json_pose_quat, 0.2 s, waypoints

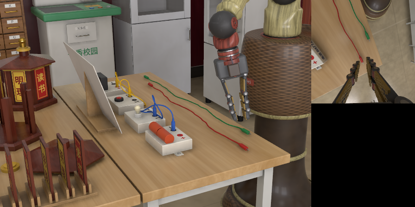R 585 436 891, -13 17 -98, -90 39 19, 22. Camera 1400 1476 1407, -42 -84 -35, -89 46 -3
{"arm": {"position": [0.585, 0.436, 0.891], "rotation": [0.008, 0.540, -0.834, -0.109], "gripper": 0.022}}

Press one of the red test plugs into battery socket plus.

{"arm": {"position": [0.586, 0.449, 0.857], "rotation": [-0.019, 0.635, -0.770, -0.057]}}
